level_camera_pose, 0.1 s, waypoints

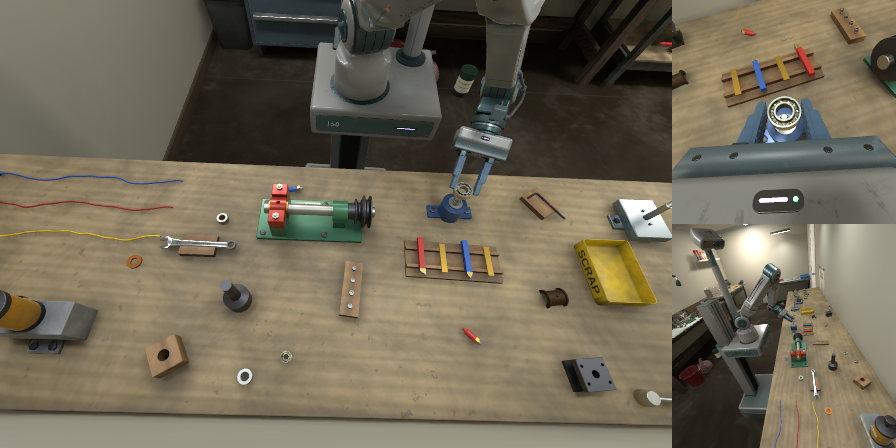R 314 551 402, -26 59 -76, -95 0 32, 41. Camera 658, 3 88 48, 100 -4 0
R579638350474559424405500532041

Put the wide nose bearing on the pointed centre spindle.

R579641350474559424405500532031
